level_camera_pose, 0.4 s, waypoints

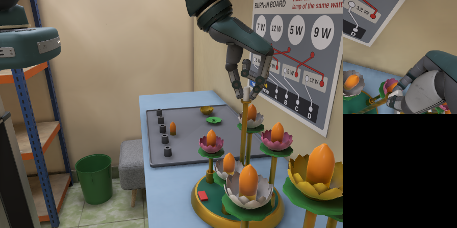R 136 143 473, 0 100 0, 92 0 -38, 0, tips 16 36 124, 16 58 125, 7 45 62. Base. Camera 1193, -1 36 93, 100 3 0
R534536368500600500592500462000t500500500i500500500m500500500 B500500500

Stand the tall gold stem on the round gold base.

R534538368500600500593500462001t502511497i501490496
